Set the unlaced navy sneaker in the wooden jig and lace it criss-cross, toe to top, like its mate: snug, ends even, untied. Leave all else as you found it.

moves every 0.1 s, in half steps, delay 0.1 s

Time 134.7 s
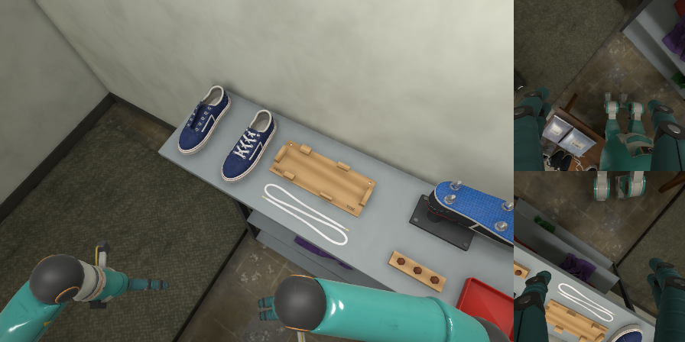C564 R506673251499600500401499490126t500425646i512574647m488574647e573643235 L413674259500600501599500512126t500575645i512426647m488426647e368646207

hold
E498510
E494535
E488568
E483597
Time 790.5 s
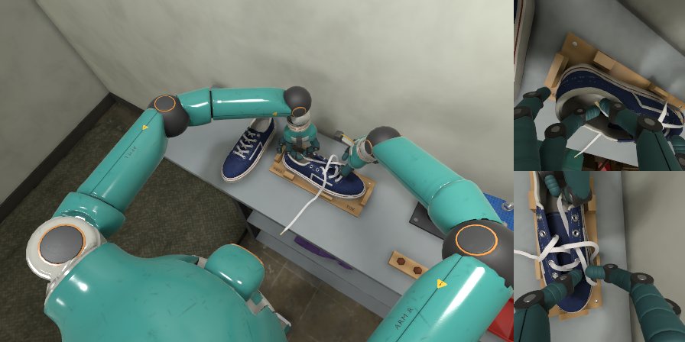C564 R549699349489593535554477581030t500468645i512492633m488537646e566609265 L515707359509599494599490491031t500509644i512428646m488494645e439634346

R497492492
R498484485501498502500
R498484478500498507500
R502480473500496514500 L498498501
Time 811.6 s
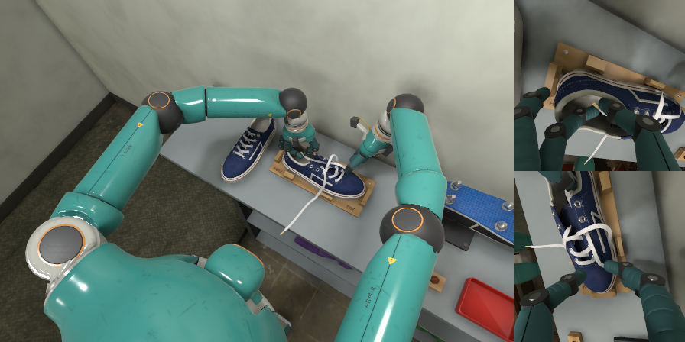C564 R552698343469595496564524573034t500475645i512514646m488537646e556625274 L515707360515599497596485476030t500507644i512428646m488493646e435632347

R498478478526500514500 L490492504
R498474471531498518500 L489490505
R497474469531498518500 L488488503
R496474472531498518500 L487484506
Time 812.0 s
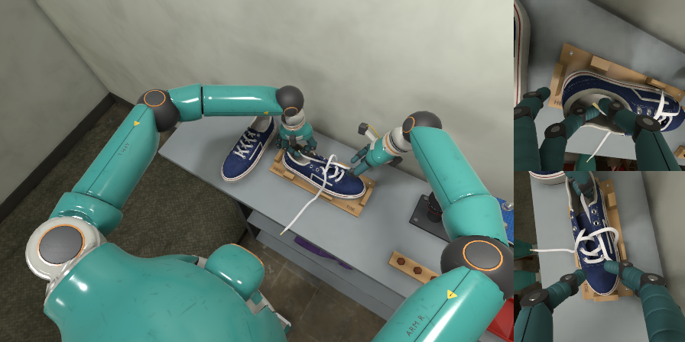C564 R551693339460591513562516577034t500475645i512514646m488537646e569620262 L513705360515599497596485476030t500507644i512428646m488493646e434631348

R496476474531498518500e550496426 L488478508
R498480478526498514500e538500438 L490476506
R498486482518498510500e524506456 L490474506
R499492491512500507500 L490476506
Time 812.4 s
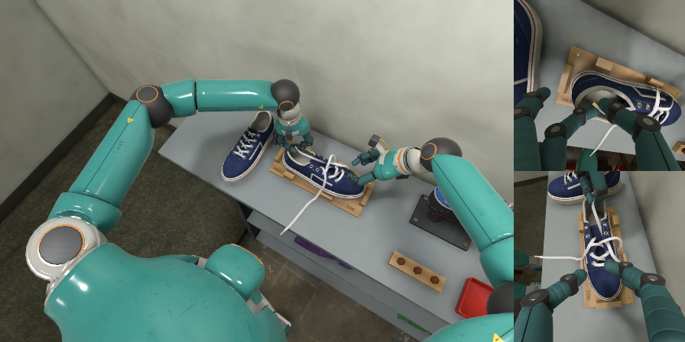C564 R550688334450581530559507580034t500475645i512514646m488537646e581619247 L511700362515599497596485476030t500507644i512428646m488493646e431629349

L492482505
L495492503
hold
hold
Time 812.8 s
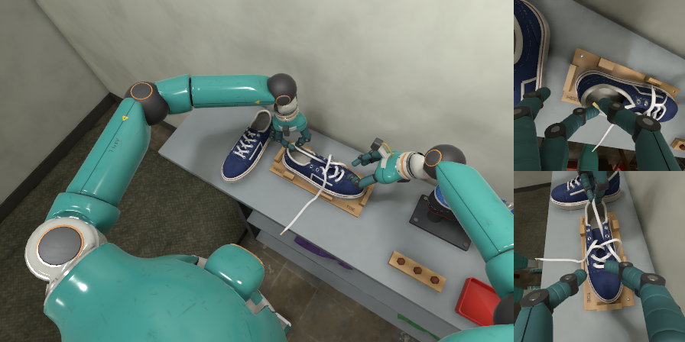C564 R550687333449579533559505580034t500475645i512514646m488537646e582620243 L509697363515599497596485476030t500507644i512428646m488493646e429627350

hold
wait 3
L494492502
L487482506501496502500
L481470507500490504500
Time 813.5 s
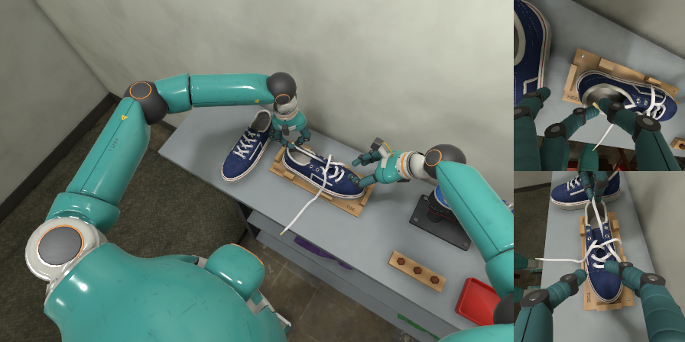C564 R550687333449579533559505580034t500475645i512514646m488537646e582620243 L508695363514599497596486477030t500507644i512428646m488493646e428625350

L473464506503486508500
L467456504505478511500
R499500498 L468454502505472516500
L467454500505470516500
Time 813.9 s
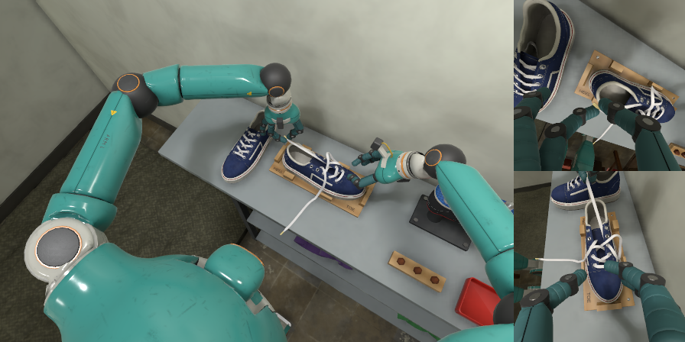C564 R550687333449579533559505580034t500475645i512514646m488537646e582620243 L502686364507600501600494492030t500507644i512428646m488494646e425619350

L466456498505470516500
L466456498508470516500
L468454499510470515500
L468456499510472515500
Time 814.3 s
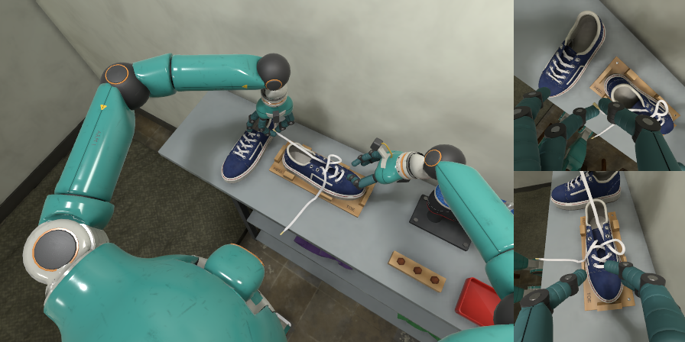C564 R550687333449579533559505580034t500475645i512514646m488537646e582620243 L494676364495600507599504515030t500507644i512428646m488494646e424611350

L467460500509474513500
L471466502506478510500
L473470503504484507500
L476476503503492505500
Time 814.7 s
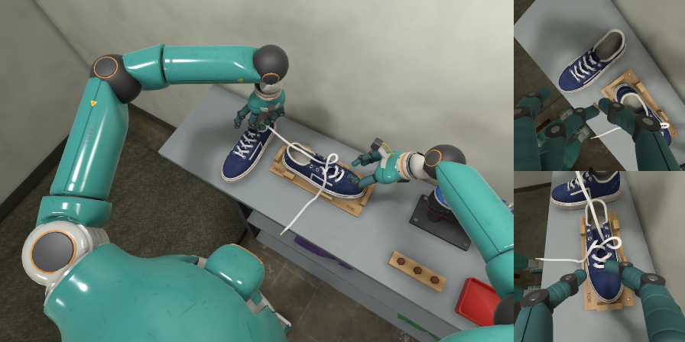C564 R550687333449579533559505580034t500475645i512514646m488537646e582620243 L487669364486598511594510532030t500507644i512428646m488494646e422606349

L479480504
L483486504
L486488504
L490492504
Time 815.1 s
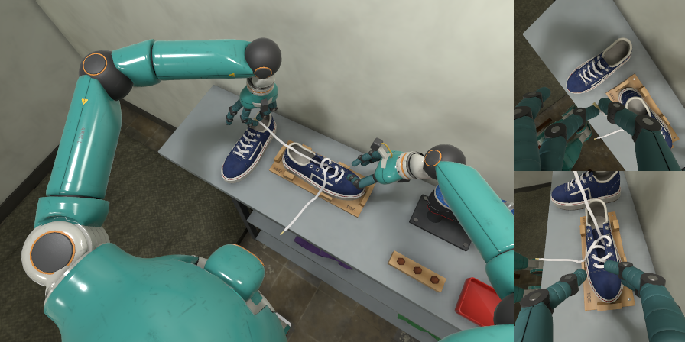C564 R550687333449579533559505580034t500475645i512514646m488537646e582620243 L483665365485598511594511533030t500507644i512428646m488494646e419604349

L494494502
hold
hold
hold
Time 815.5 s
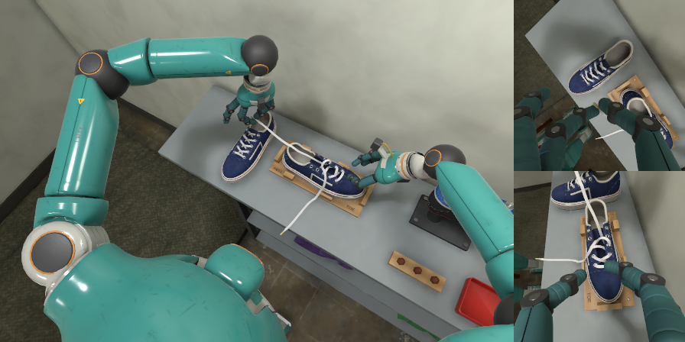C564 R550687333449579533559505580034t500475645i512514646m488537646e582620243 L483664365485598511594511532030t500507644i512428646m488494646e418603349

hold
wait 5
L497498502
L492494503
L489490502
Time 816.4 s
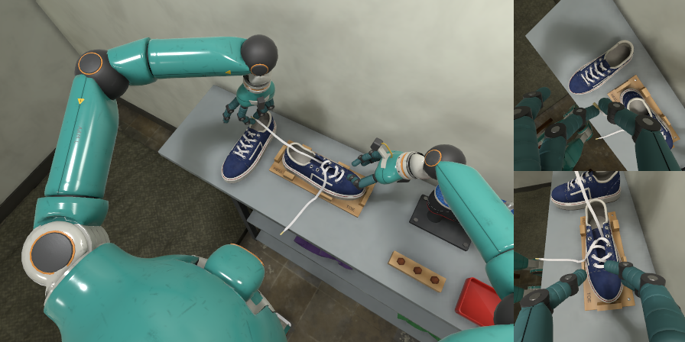C564 R550687333449579533559505580034t500475645i512514646m488537646e582620243 L482664365485598511594511532030t500507644i512428646m488494646e418603349

L488490503
L486490504
L486488504
L486488504
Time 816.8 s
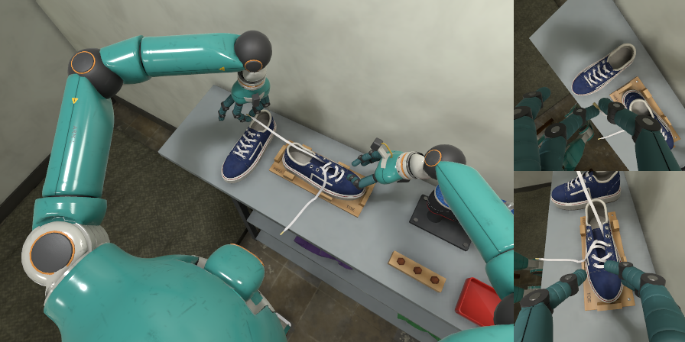C564 R550687333449579533559505580034t500475645i512514646m488537646e582620243 L479661366485598511594511532030t500507644i512428646m488494646e414602349

L488490503
L489490502
L492492503
hold
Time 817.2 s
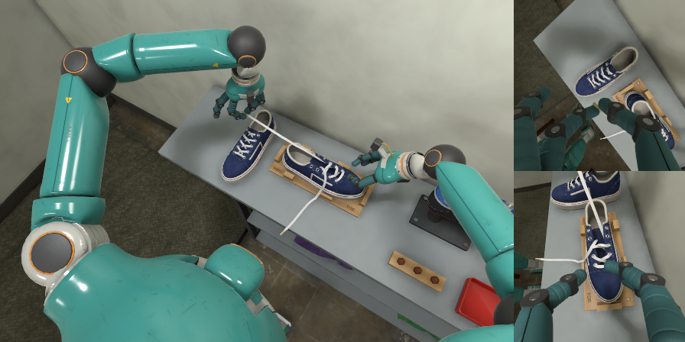C564 R550687333449579533559505580034t500475645i512514646m488537646e582620243 L477659367485598511594511532030t500507644i512428646m488494646e412601349

hold
L500500500
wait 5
L498498501
L496496500
L494494502
L492494503
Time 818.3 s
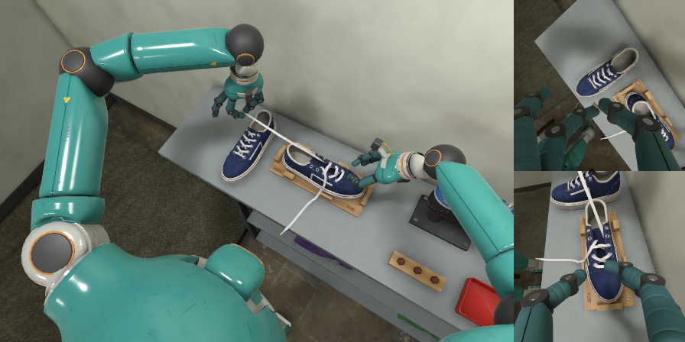C564 R550687333449579533559505580034t500475645i512514646m488537646e582620243 L476659367485598511594511532030t500507644i512428646m488494646e411601349

L492494503
hold
L497498499
Le499492498
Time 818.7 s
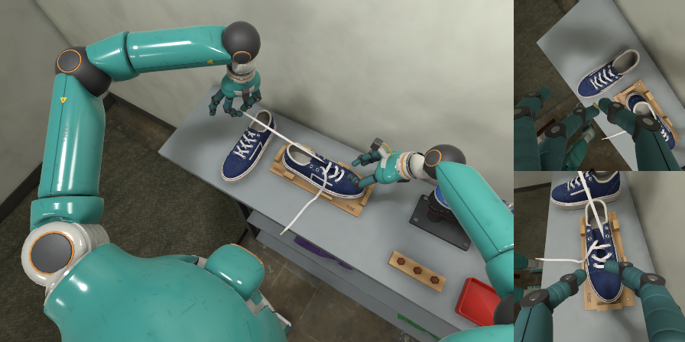C564 R550687333449579533559505580034t500475645i512514646m488537646e582620243 L475658367485598511594511532030t500507644i512428646m488494646e410600349

hold
hold
hold
hold
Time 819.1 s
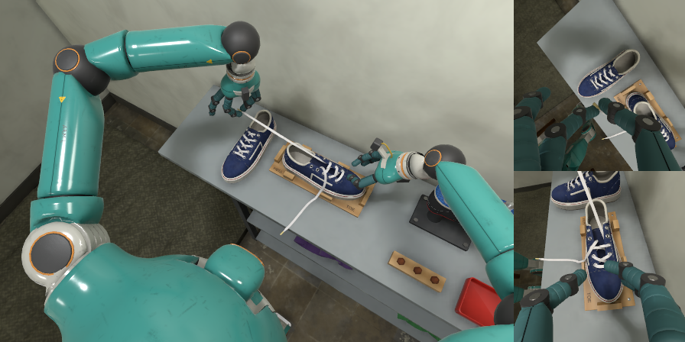C564 R550687333449579533559505580034t500475645i512514646m488537646e582620243 L475658367485598511594511532030t500507644i512428646m488494646e410599349

hold
Rt500493500i500493497
hold
Rt500493500
Rt500496500i500494497
Ri500494497
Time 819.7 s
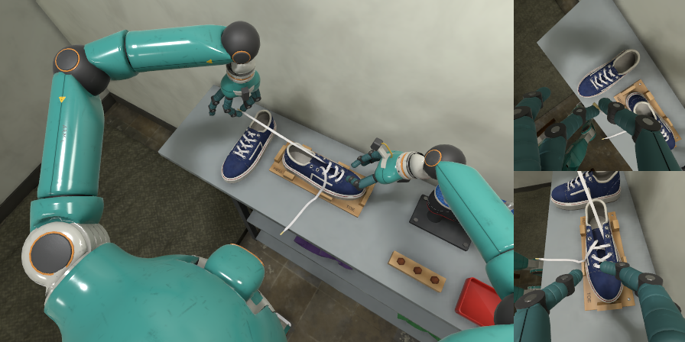C564 R550687333449579533559505580038t500468645i512508644m488537646e582620243 L475658367485598511594511532030t500507644i512428646m488494646e410599349

Ri500494497
Ri500494497
Ri500494497
Ri500494497
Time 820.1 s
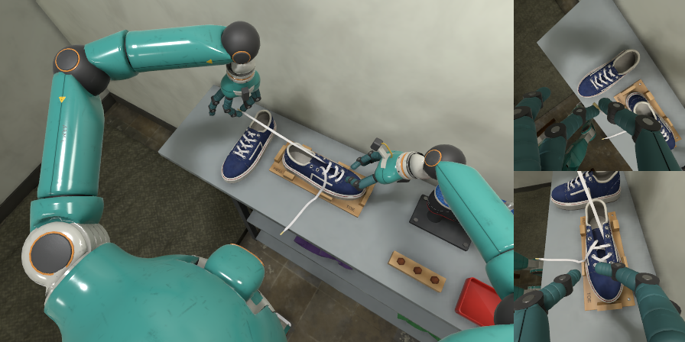C564 R550687333449579533559505580036t500466645i512501640m488537646e582620243 L475658367485598511594511532030t500507644i512428646m488494646e410599349

Ri500494496
Ri500495497
Ri500496497
Ri500497497 L500502500
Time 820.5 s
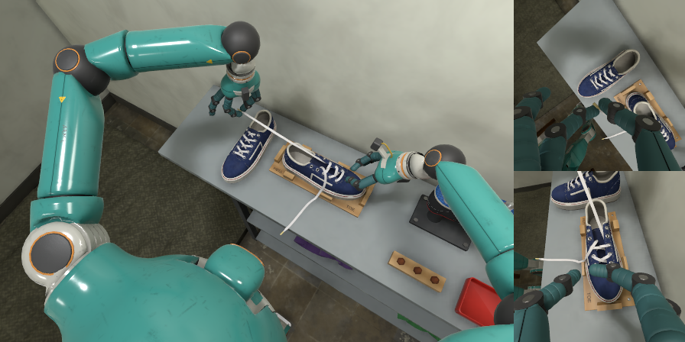C564 R550687333449579533559505580033t500466645i512495636m488537646e582620243 L475658367485598511594511532030t500507644i512428646m488494646e410599349

L497508502499500498500
R498498501 L492516503497500495500
R490494506501498502500i500499498 L485530502495498492500
R478488514500498504500i500499499 L479544504492498488500
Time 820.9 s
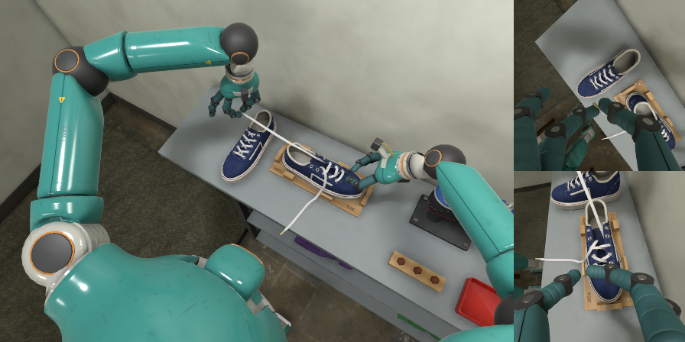C564 R550687333448579533559505580032t500466645i512492634m488537646e582620243 L474660368487599510594509532030t500507644i512428646m488494646e407601349

R460482523503500508500 L474556507491500487500
R442474532505500511500 L471560507490500485500
R428474539506498513500e481502533 L470564505489500483500
R419478544507496515500e476508541 L471564507489500483500
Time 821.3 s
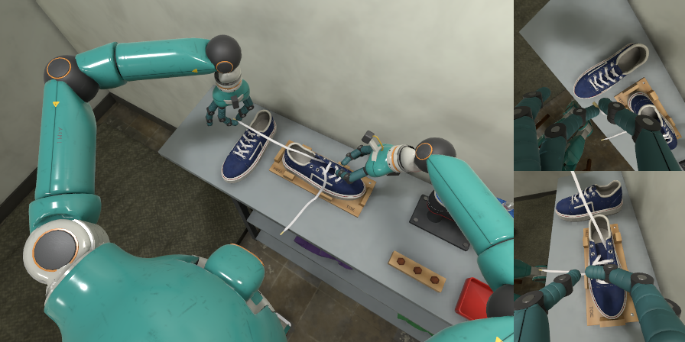C564 R540683339443575534558507581031t500466645i512492633m488537646e579621249 L468673369497600503595502533030t500507644i512428646m488494646e396608350

R414486548508496516500e473518543 L473558506490500485500
R413496546506498517500 L477550505491498487500
R411500547508498516500 L483534504495498492500
R413506546508498516500 L489522502497500495500
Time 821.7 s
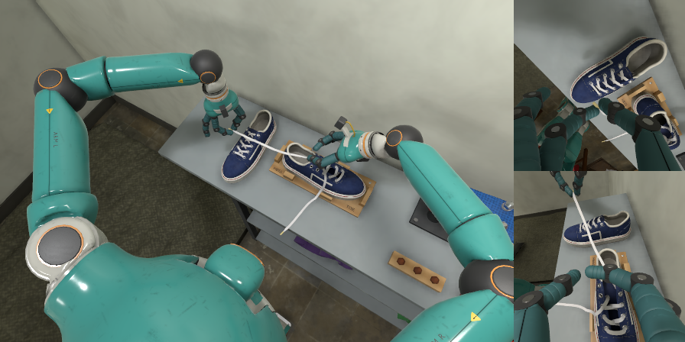C564 R521680349434566536555510583031t500466645i512492633m488537646e573626259 L463684370508600497594494533030t500507644i512428646m488494646e388614349

R413518539508498516500 L494512502
R418530531508498516500 L498504501
R427538523507498515500
R438542514506498513500
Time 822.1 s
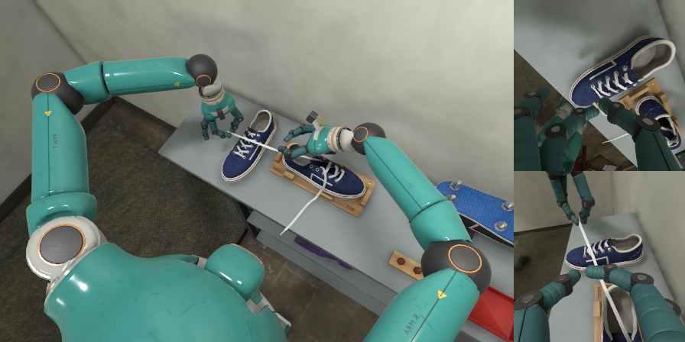C564 R503685357426555538552511585031t500466645i512492633m488537646e564638266 L462686370509599496594493533030t500507644i512428646m488494646e387614349

R455534507504500510500
R472524504504500507500
R487512501502500503500
hold
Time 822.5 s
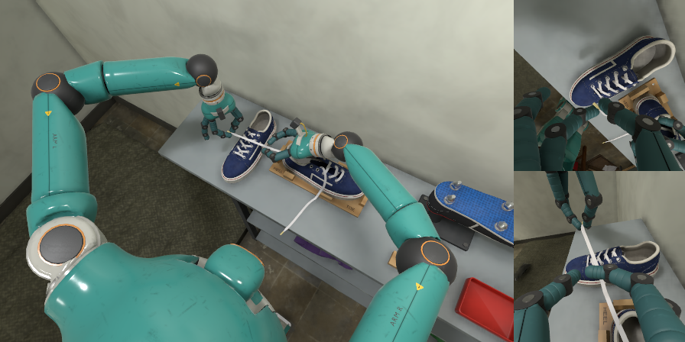C564 R494691359422549539550512585031t500466645i512492633m488537646e560645267 L462686370509599496594493533030t500507644i512428646m488494646e387614349

hold
R500500500
hold
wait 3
R499506503497500502500
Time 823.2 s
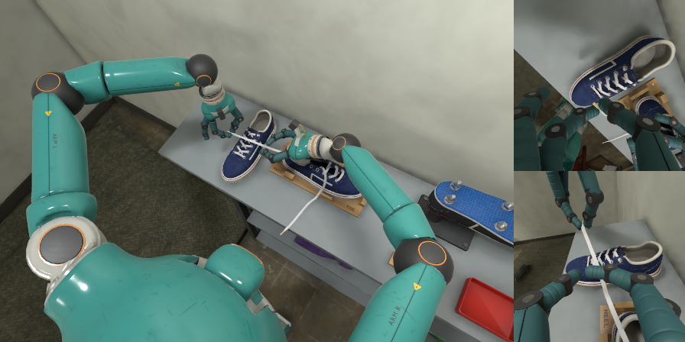C564 R494691359422549539551513585031t500466645i512492633m488537646e560645267 L462686370509599496594493533030t500507644i512428646m488494646e387614349

R499512506492500505500
R498520511488502508500
R497524514485502507500e466526514
R497526514487500506500e462530515
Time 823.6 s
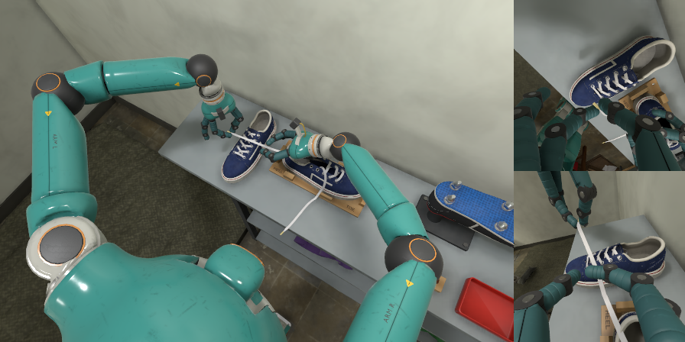C564 R493695361420549536551522583031t500466645i512492633m488537646e555649270 L462686370509599496594493533030t500507644i512428646m488494646e387614349

R497526514493500504500
R497526514
R496520512
R496514509
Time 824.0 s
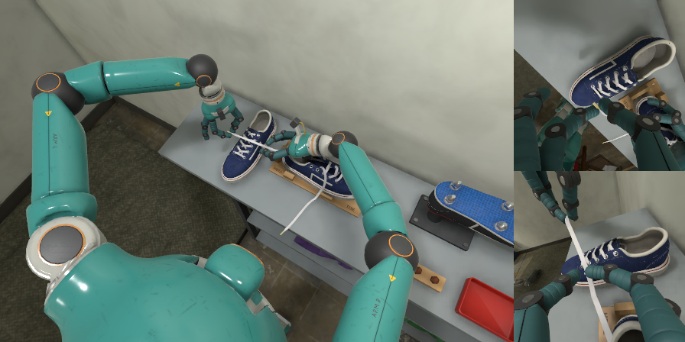C564 R493700364419548534550525583031t500466645i512492633m488537646e549653273 L462686370509599496594493533030t500507644i512428646m488494646e387614349

R497508507
R499504503
hold
hold
hold
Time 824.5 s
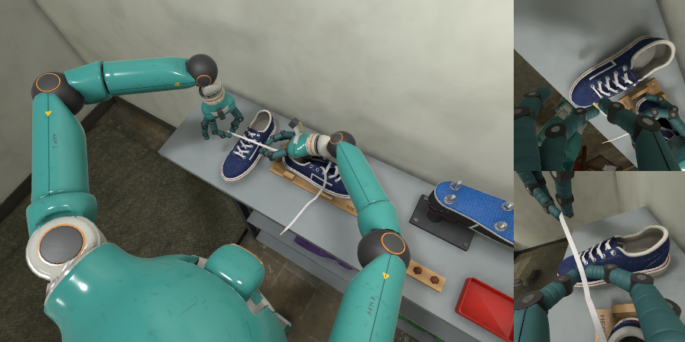C564 R492701364419548534550525583031t500466645i512492633m488537646e547654273 L462686370509599496594493533030t500507644i512428646m488494646e387614349

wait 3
Rt500504501
hold
Rt500504501
Rt500505501
Rt500505500
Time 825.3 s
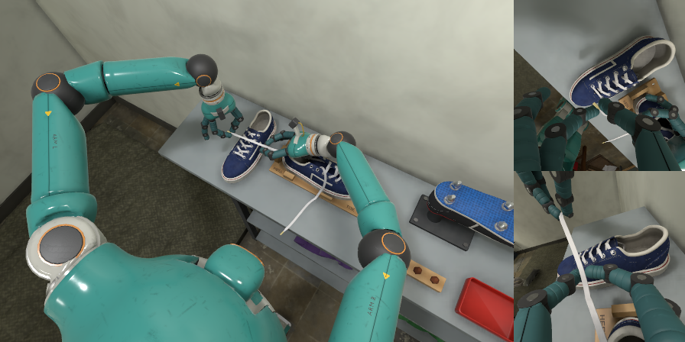C564 R492701364419548534550525583027t500470646i512492633m488537646e547654273 L462686370509599496594493533030t500507644i512428646m488494646e387614349

Rt500506500
Rt500507499
Rt500506499
Rt500506499
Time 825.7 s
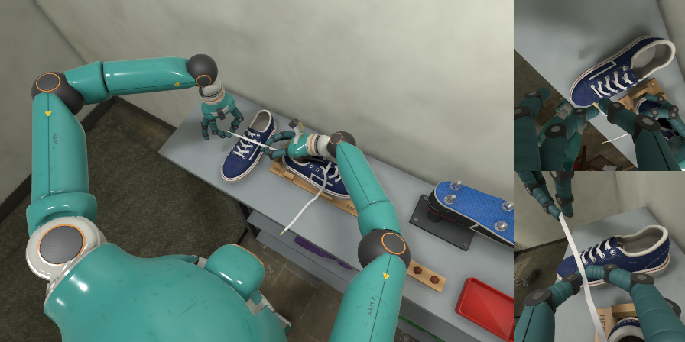C564 R492701364419548534550525583020t500477646i512492633m488537646e547654273 L462686370509599496594493533030t500507644i512428646m488494646e387614349

Rt500506500
hold
Rt500503500
hold
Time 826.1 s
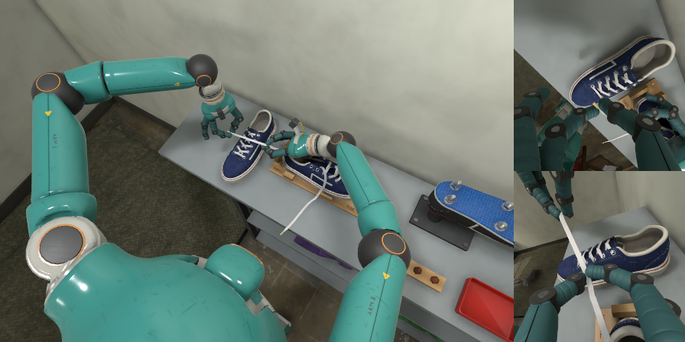C564 R492701364419548534550525583015t500483646i512492633m488537646e547654273 L462686370509599496594493533030t500507644i512428646m488494646e387614349

Lt500505501m500495501
hold
hold
hold
hold
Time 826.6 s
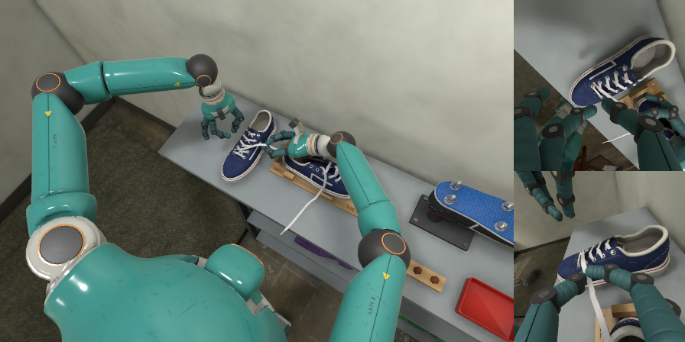C564 R492701364419548534550525583014t500483646i512492633m488537646e547654273 L462686370509599496594493533036t500512645i512428646m488489647e387614349

hold
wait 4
R504492500497502499500 L498498501
R508482497495504496500 L497494502
R516468495492508495500 L495490503
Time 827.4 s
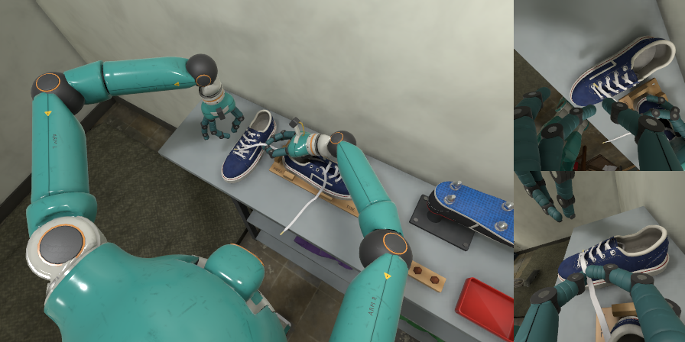C564 R493700364420550534552526582014t500483646i512492633m488537646e549652273 L462686370509599496594493533037t500512645i512428646m488489647e387614349

R521454492491510494500 L492488505
R526440488487512491500 L492486505
R531428485484514489500e549414488 L492484505
R539422480480518487500 L492486505
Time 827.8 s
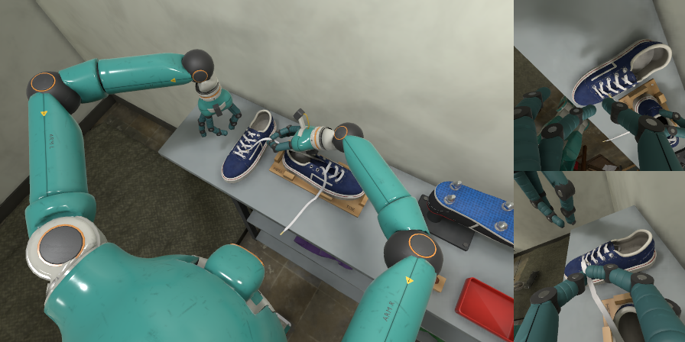C564 R499687362427558537561530574014t500483646i512492633m488537646e559639270 L460683371509599496594493533037t500512645i512428646m488489647e386613348

R546422475480520487500 L493488504
R552430469480522487500 L497490502
R556442462480522487500 L498492501
R564452455481522486500e530412457
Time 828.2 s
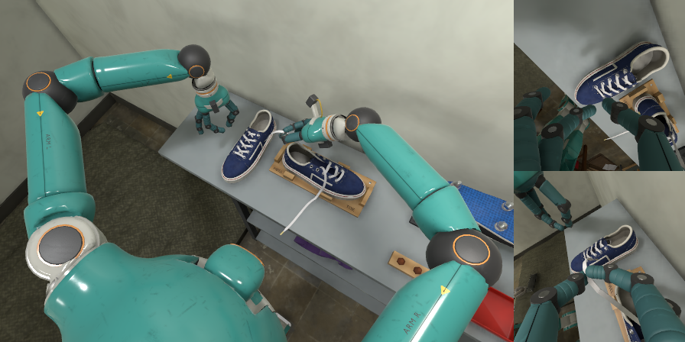C564 R510672355440570538575533558014t500483646i512492633m488537646e568618264 L459681372509599496594493533037t500512645i512428646m488489647e385612348

R568464450481522486500e527418452 L500496500
R567472448483522487500 L500496500
R564482448485520488500 L503498501499500498500
R556482455488516489500 L512498500499496498500
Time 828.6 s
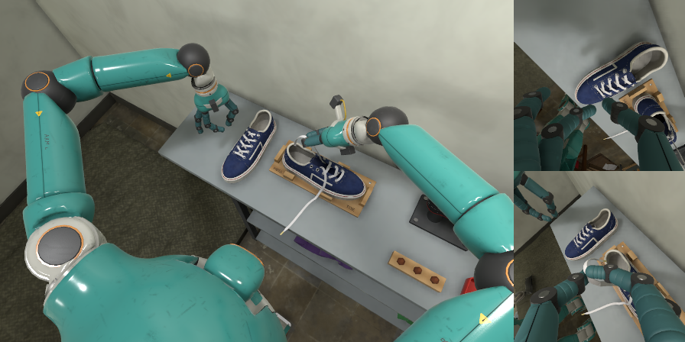C564 R524666344453579539586531541014t500483646i512492633m488537646e574603253 L459680372510599496594492533037t500512645i512428646m488489647e385612347

R546484461490512492500 L522498500501492497500
R536488470492508495500 L537502498501488494500
R528488477495506496500 L553504497500484493500
R518488484496504498500 L571506495499480491500
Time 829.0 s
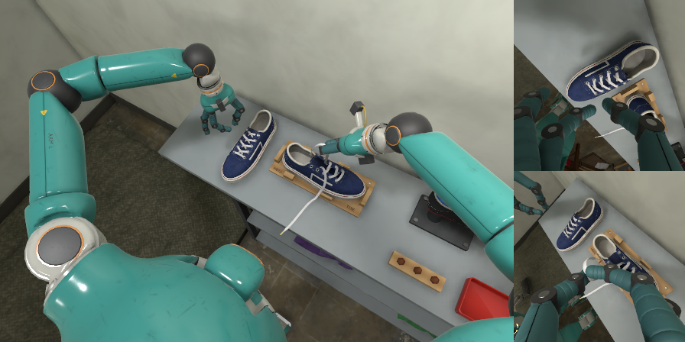C564 R533663337459583537590529532014t500483646i512492633m488537646e576598246 L467680371513599497590489541037t500512645i512428646m488489647e389613349

R513492487496502498500 L584506494501474490500
R510498489496506498500 L594508495500470488500e562506512
R508502490497510495500e494476494 L598508494499470487500
R504508491495514492500e488470500 L601508495498470485500
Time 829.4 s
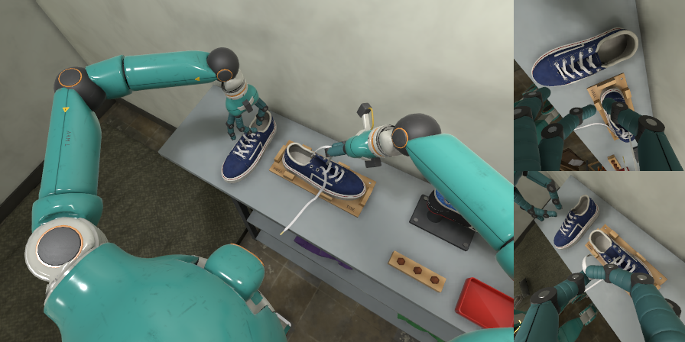C564 R535663335463585537592528527014t500483646i512492633m488537646e577595244 L487682370522598499579483559037t500512645i512428646m488489647e403615352

R500510493492518488500 L601508495498470485500
R497524492490520488500 L597516493496470486500
R498528494490522488500 L591516494497472488500
R498532494491522489500 L581520496497476488500
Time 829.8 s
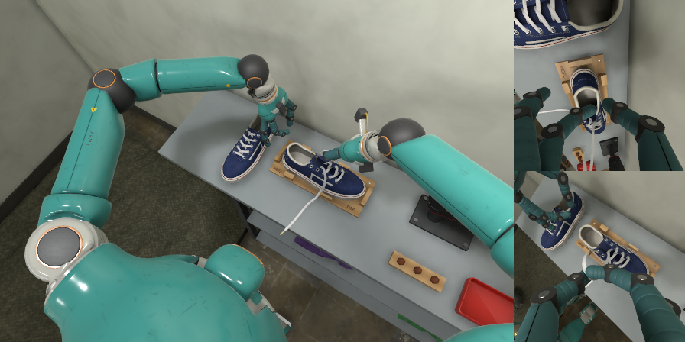C564 R535666333474590536596522514014t500483646i512492633m488537646e574590245 L506684370531595502564478574037t500512645i512428646m488489647e414618352

R497530495494518490500 L567524498498480489500
R498528497496514493500 L550526497499484491500
R499524498497508495500 L534524497498488494500
R499520498498504497500 L519524500
